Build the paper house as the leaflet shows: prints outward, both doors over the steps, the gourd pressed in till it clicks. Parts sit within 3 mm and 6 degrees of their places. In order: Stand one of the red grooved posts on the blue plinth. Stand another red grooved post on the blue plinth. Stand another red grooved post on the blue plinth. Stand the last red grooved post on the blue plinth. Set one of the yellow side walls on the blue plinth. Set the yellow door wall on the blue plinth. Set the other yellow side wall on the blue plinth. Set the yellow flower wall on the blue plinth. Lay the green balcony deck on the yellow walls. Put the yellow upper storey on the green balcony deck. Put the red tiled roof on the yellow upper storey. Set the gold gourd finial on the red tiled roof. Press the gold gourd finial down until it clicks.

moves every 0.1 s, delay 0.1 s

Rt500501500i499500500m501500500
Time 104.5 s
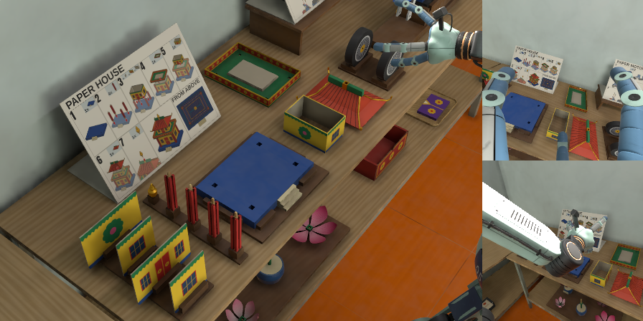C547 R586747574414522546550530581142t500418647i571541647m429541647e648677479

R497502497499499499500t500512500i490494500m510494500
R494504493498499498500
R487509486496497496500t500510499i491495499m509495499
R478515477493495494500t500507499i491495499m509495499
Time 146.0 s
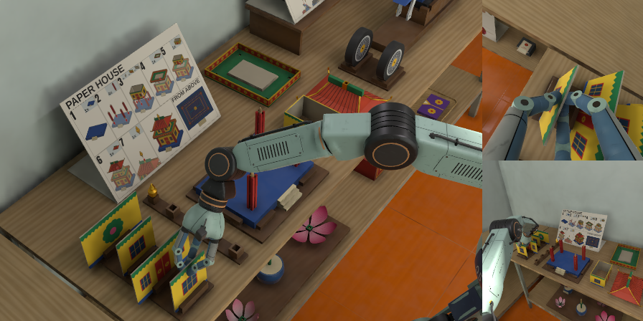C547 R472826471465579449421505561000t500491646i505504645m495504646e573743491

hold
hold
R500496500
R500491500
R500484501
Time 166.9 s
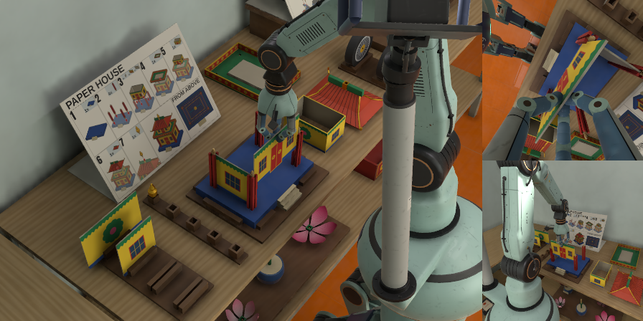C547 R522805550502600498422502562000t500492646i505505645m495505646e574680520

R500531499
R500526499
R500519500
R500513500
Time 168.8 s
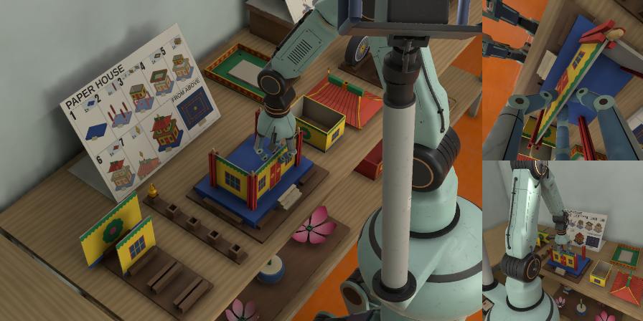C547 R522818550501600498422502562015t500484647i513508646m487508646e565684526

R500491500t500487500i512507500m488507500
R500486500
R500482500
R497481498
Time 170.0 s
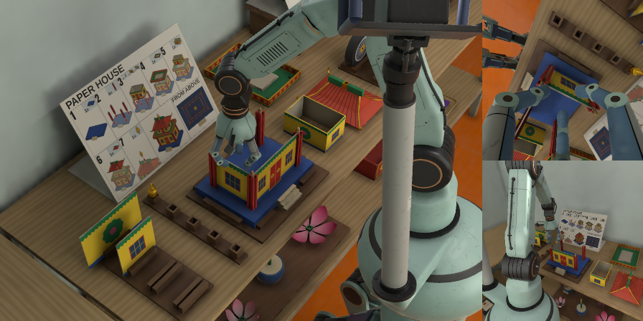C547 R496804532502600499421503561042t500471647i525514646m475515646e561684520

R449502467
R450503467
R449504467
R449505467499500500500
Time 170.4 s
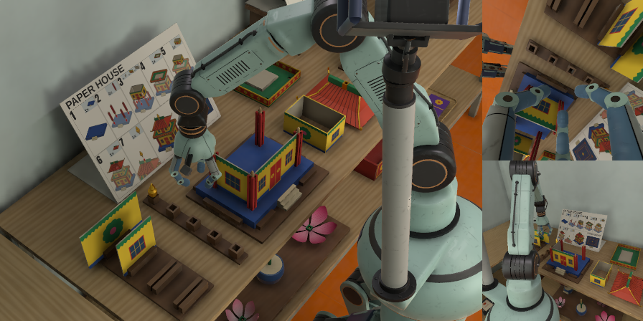C547 R474805518504600498421504561042t500471647i525514646m475515646e545692517

R450507467
R451509467
R453510469499499501500
R459512474
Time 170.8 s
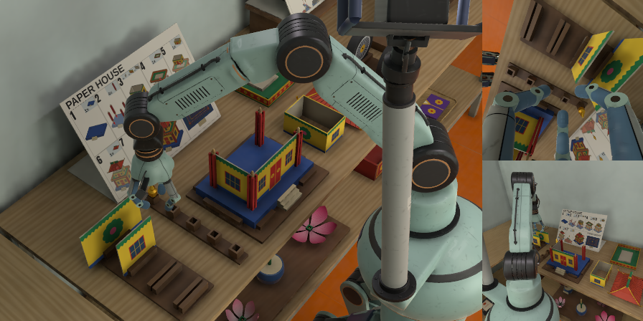C547 R449809501505600498421505561042t500471647i525514646m475515646e525709509

R468514480
R480514487
R490514494
R496511499
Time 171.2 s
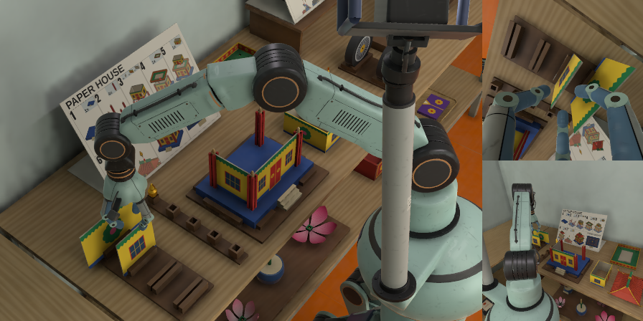C547 R440815495505600497421505561042t500471647i525514646m475515646e517719505

R499507500
R500503500
hold
hold
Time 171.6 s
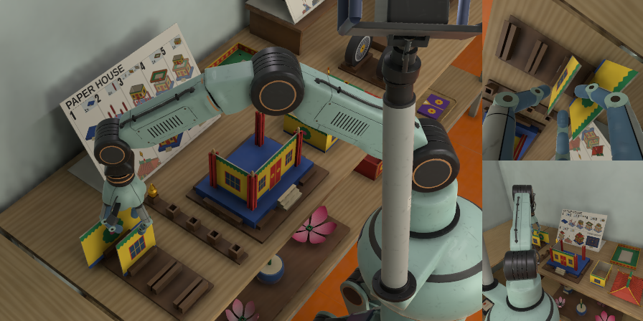C547 R439817495504600497421505561042t500471647i525514646m475515646e517720505

R500509501t500505500i496498500m503498500
R500517501
R500520501t500505500i496498500m503498500
R500516500t500505500i496498500m503498500
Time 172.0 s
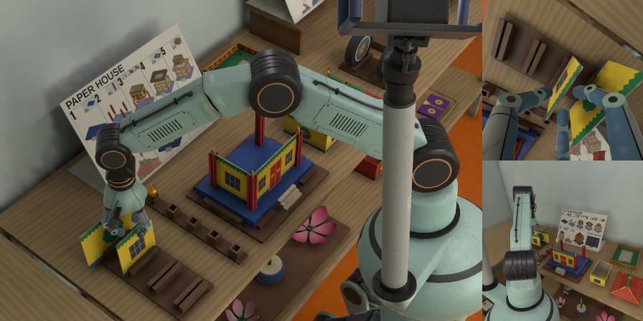C547 R439822495504600497421505561034t500476647i521513646m478513646e515723505

R501509500t500505500i496498500m503498500
Rt500505500i496498500m503498500
R500500500t500505500i496497500m503498500
Rt500505500i496497500m503498500
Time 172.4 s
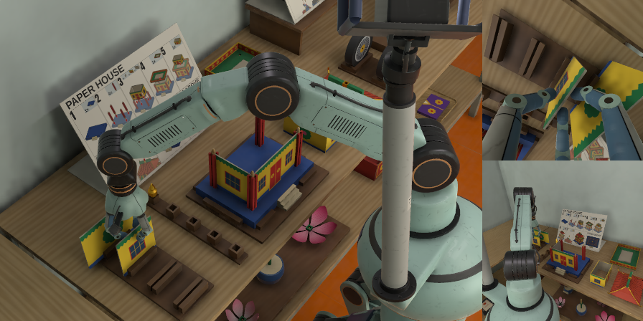C547 R440825495504600497421505561025t500482647i518511646m481511646e515723505

Rt500505500i496497500m503498500
Rt500505500i496498500m503498500
Rt500505500i496498500m503498500
Rt500505500i496498500m504498500
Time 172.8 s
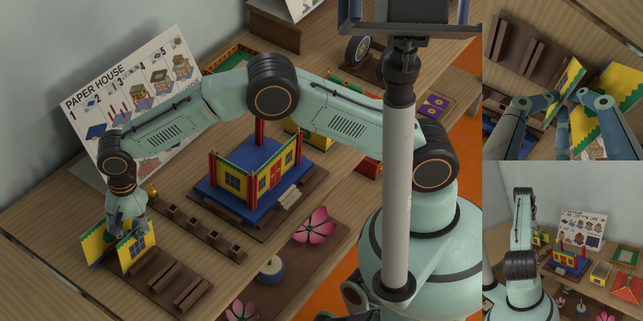C547 R440825495504600497421505561013t500489647i512507647m485509646e515723505

Rt500505500i496497500m499501500
Rt500504498i495496497m504498498
Rt500513491i483489488m516491490
Rt500522485i474483478m527484481
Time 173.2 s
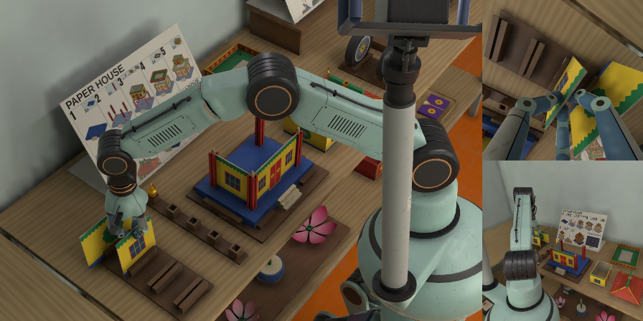C547 R440825495504600497421505561004t500492646i507506645m490507644e515723505

Rt500524483i475482477m524484481
Ri478482480m520485484
Rt500524484m519485485
Ri479482480
Ri479481480m518485485
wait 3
R500496500t500524483i480480480m518484484
R499491500
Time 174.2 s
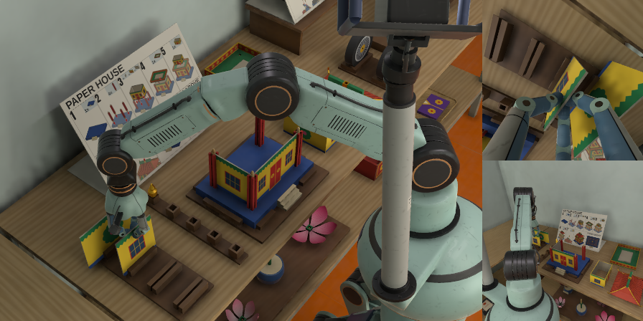C547 R440824495504600497421505561000t500493645i505506644m494506643e515723505

R499483501
R500475502i480479480m517484485
R504466505500496500500
R510461509500492500500
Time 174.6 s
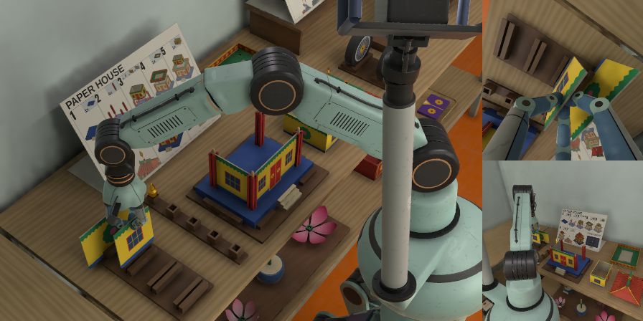C547 R440813496504600497419505559000t500493645i505505644m494506643e518718506

R519458519500487500500
R529460528501483500500i481479481m516484486
R536464535501480500500
R539469538500477500500
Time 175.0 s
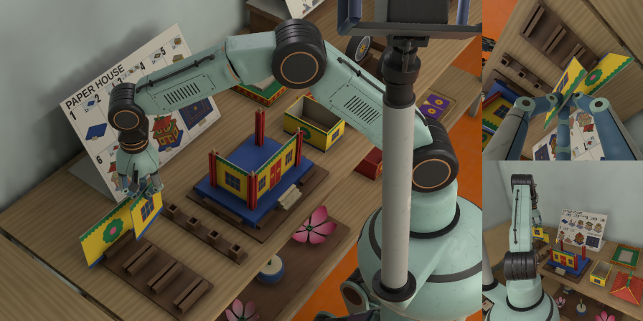C547 R451796507503600499407503538000t500493645i505505644m494505643e531703511

R541474539500475500500i482478481m515484487
R543478540501474500500
R543481541501473500500
R544482541501472500500
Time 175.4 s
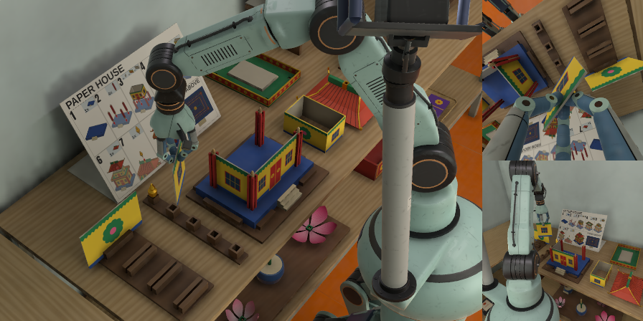C547 R467787522502600500400502505000t500492645i505505644m494505643e544693516

R545484542500472500500
R544486542500473500500i483477481m514484487
R544488543501473500500
R544490542501474500500
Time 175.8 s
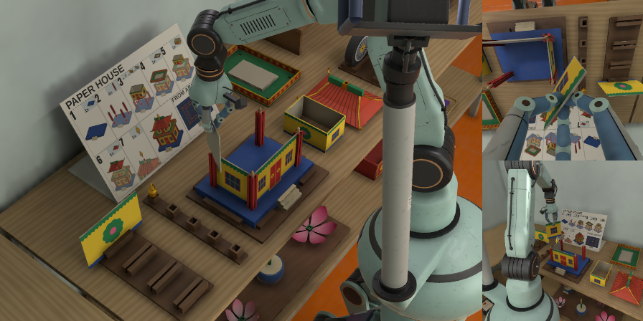C547 R486780541500600500407500464000t500492645i505505644m494505643e562684520

R545492542500476500500t501525482i484477481m513484488
R545493543500477500500
R545494544500479500500
R545497543500482499500t501526482m512484489
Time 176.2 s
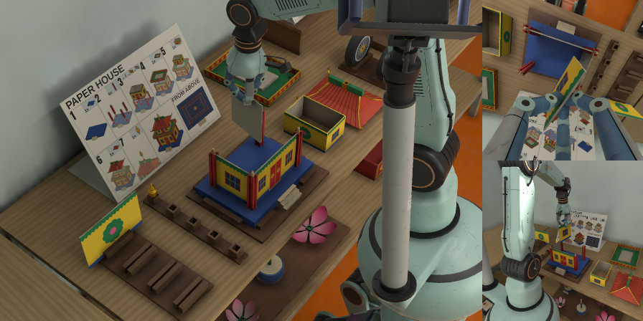C547 R508776562498600499428498430000t500492645i505505644m494505643e577679519

R541501539501486499500
R533504533501491500500t501526481i485476482m511484489
R523508523
R514511513
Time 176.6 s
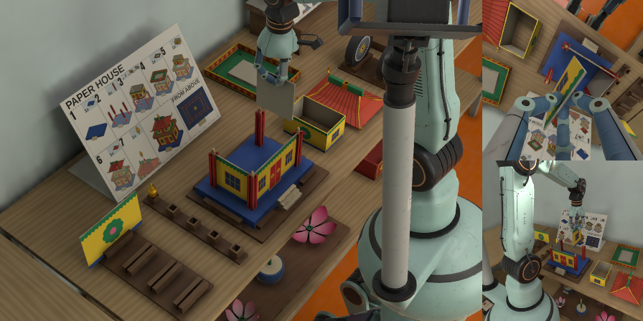C547 R523778575498600498439497421000t500492645i505504644m494505643e580679519

R506510506
R501507502501500499500
R500504500
Rt501527481m510484490
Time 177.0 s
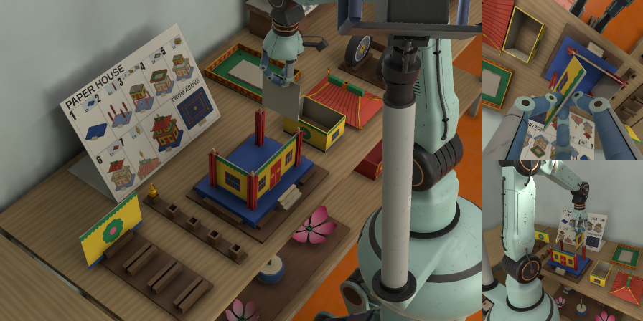C547 R525781577499600499439498421000t500492646i505504644m494505643e579679521

hold
hold
R500505500
R500510500501501501500
R499513500
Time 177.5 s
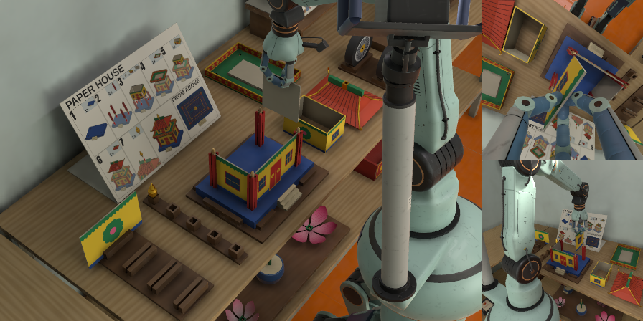C547 R525783577499600500439499421000t500492646i505504644m493505643e578679521

R500513500t501527480m509483490
R500514500t501527480i486477483
R500514500
R500517500
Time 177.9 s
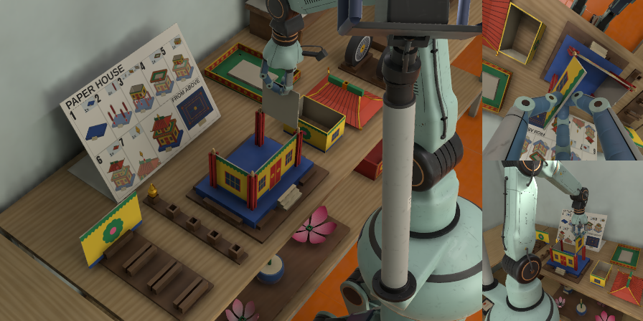C547 R525789577498600500438499421000t500492646i505504644m493505643e576680523

R500522500
R500529500t501527480m508483490
R500532500
R500534500
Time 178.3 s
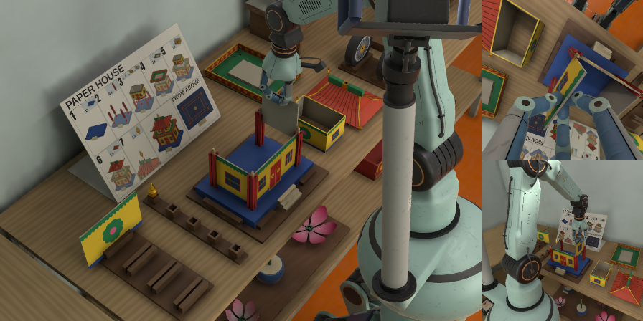C547 R525799577498600500438499421000t500492645i505504644m493505643e571682528

R500532500
R500530500t500524484i476485478m522486481
R500526500
R500520500
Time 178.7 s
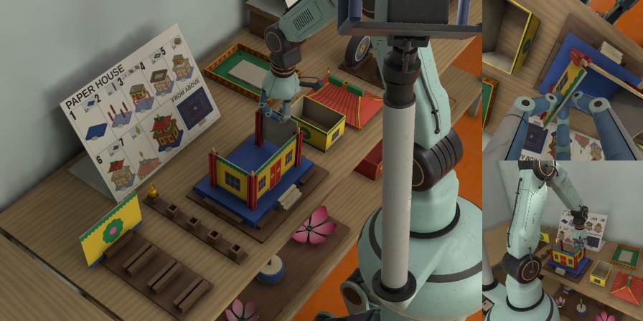C547 R525812577498600500438499421000t500492645i505505644m493505643e566685533

R500513500
R500507499
hold
hold
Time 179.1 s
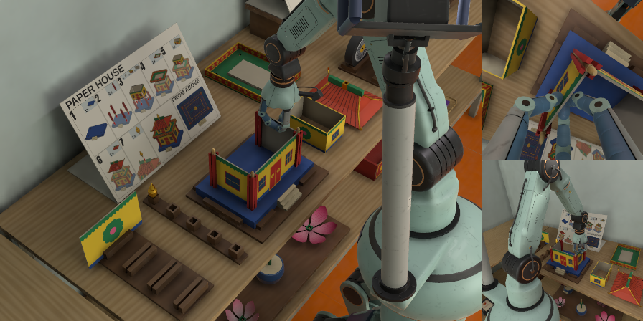C547 R525818577498600500438499421000t500492645i504505644m494505643e563688536

hold
Rt500512493i487491491m512492492
Rt500499500i499500500m501500500
Rt500498500i502501500m498501500
R500501500t500497500i503501500
Rm501499499
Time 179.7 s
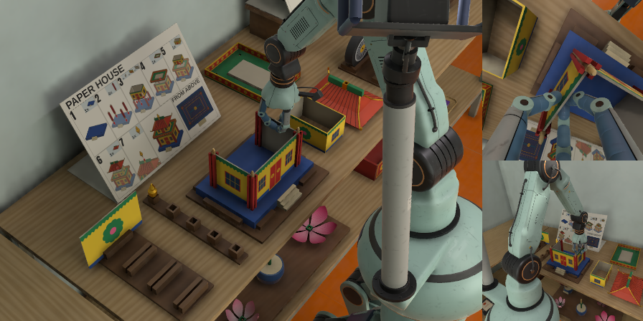C547 R525818577498600500438499421004t500489646i507507644m492507643e563688536

hold
hold
hold
R500496500t500487500i511506501m488506502
R500491500t500484500i515508501m481509503
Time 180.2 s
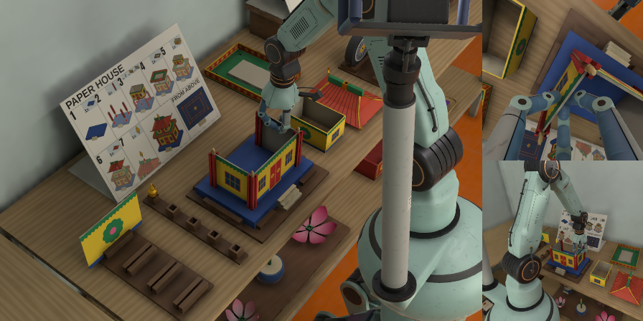C547 R525818577498600500438499421005t500488646i508507644m493506643e563688536

R500485500t500486501i514507502
R500481500m491504502
R497481497500499500500i504501501
R491484493500497500500
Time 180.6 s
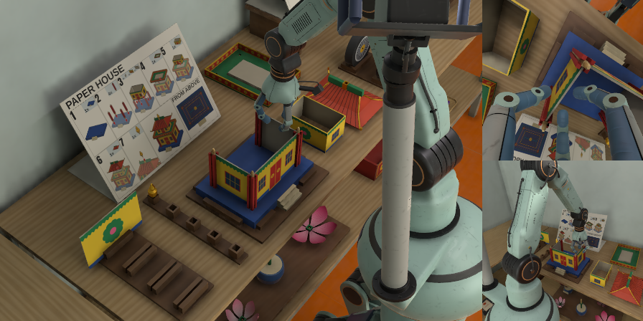C547 R524811577498600500439499421040t500472647i523514646m475515646e567685532

R479487486500493500500i502500500
R467490478500489500500
R458493471499484500500
R452495466499479500500
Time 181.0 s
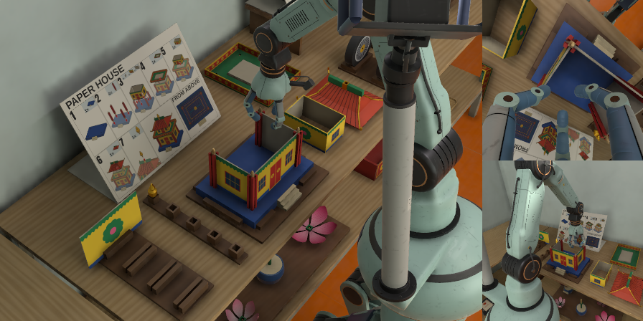C547 R514806569498600500449499414042t500471647i525514646m475515646e565685529

R450497465499476500500
R449498465499475500500
R448499464498473500500
R449501464498472500500
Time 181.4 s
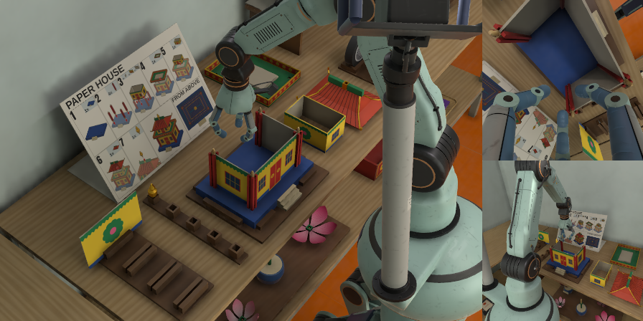C547 R492804554499600499483499401042t500471647i525514646m475515646e554689527

R449502464498471501500
R450502465499471501500
R450503465499471500500
R450504465499472500500
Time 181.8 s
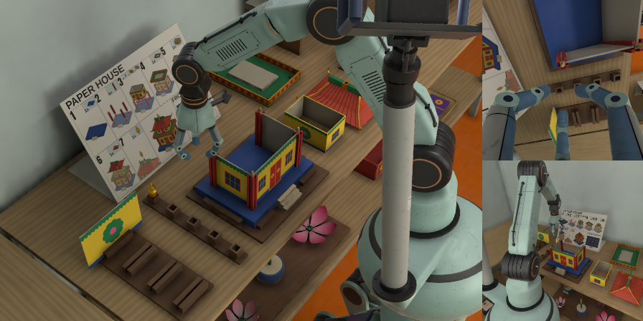C547 R470805538501600497527497404042t500471647i525514646m475515646e539698523

R449505465499473500500
R449505465499474500500
R452506466499478501500
R454507468499481501500
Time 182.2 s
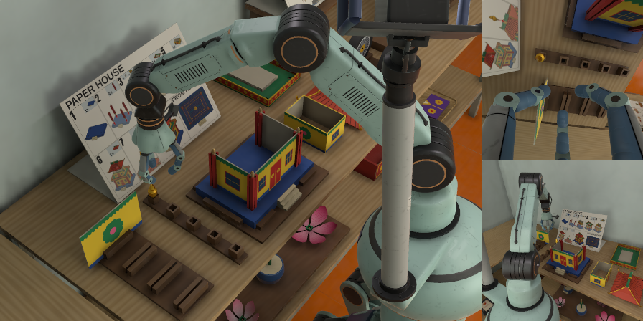C547 R447807522503600497563495422042t500471647i525514646m475515646e523712517

R459508472499484500500
R464509475500488500500
R471510480500493501500
R477510484
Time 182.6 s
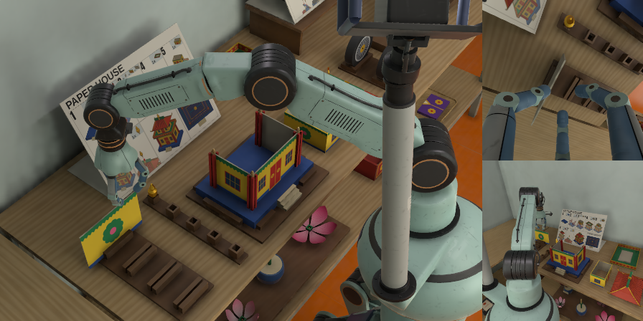C547 R430810510505600497578495438042t500471647i525514646m475515646e511731511

R485511490500499501500
R492512494
R496511498
R499507500
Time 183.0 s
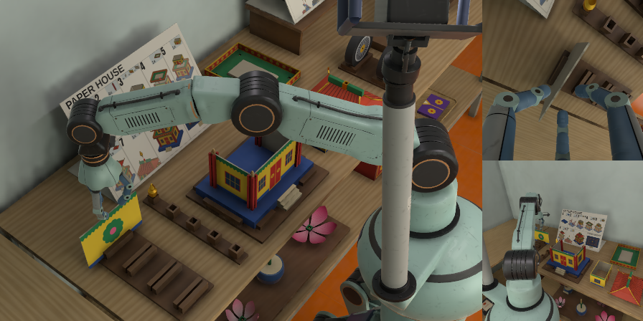C547 R425815507504600497579495439042t500471647i525514646m475515646e508738509

R500504500
R500501500
hold
hold
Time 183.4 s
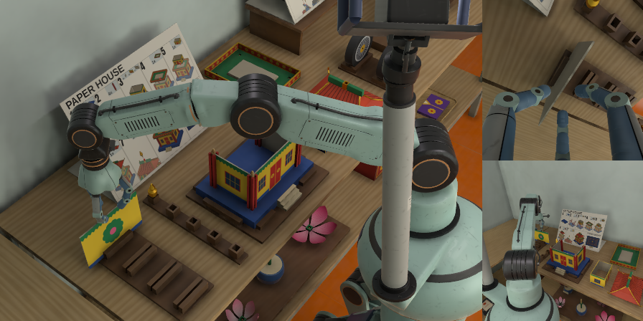C547 R424817506504600497579495439042t500471647i525514646m475515646e508739509

R500508500499500500500t500506500i496498500m504498500
R500516500
R500519500t500506500i496498500m504498500
R500516500t500506500i496498500m504498500
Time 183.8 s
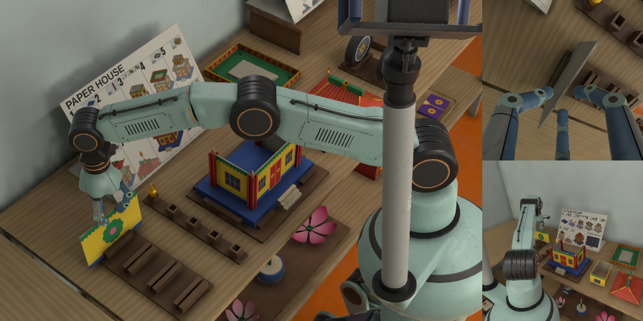C547 R425822506504600496579495439033t500477647i522513646m478513646e507741509

R500509500t500506500i496498500m504498500
R500503500t500506500i496498500m504497500
Rt500506500i496498500m504497500
Rt500506500i496498500m504497500
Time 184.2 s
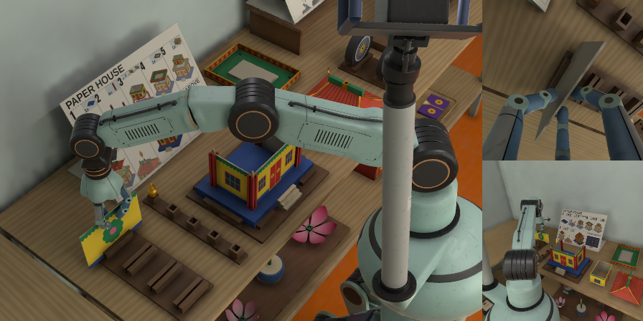C547 R424825506504600496579495439021t500485647i517510646m483510647e507742509

Rt500506500i496497500m504498500
Rt500506500i496497500m504498500
Rt500506500i496497500m504498500
Ri496498500m504497500
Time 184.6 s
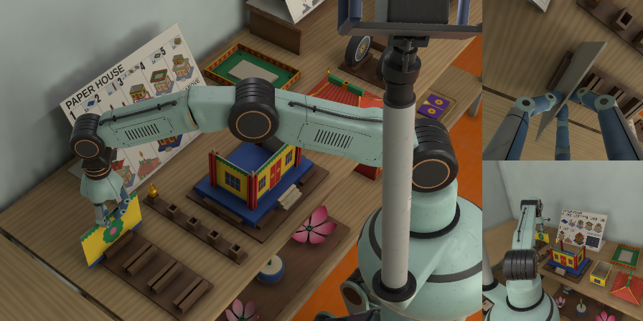C547 R424825506504600496579495439010t500491648i513508647m487508647e507742509

Rt500500499i500500499m505497500
Ri501500499m505496499
Rm506496499
Rt500509496i493495497m507495496
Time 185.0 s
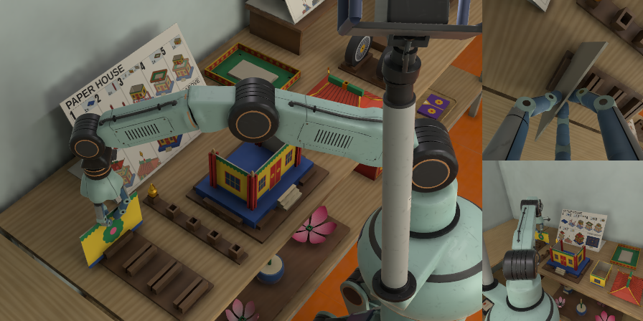C547 R424825506504600496579495439008t500490647i513508646m491506647e507742509

Rt500519490i480488488m517489487
Rt500527483i472483479m526483477
Rt500527482i475483479m525481476
Ri477482480
Ri478482480m523480477
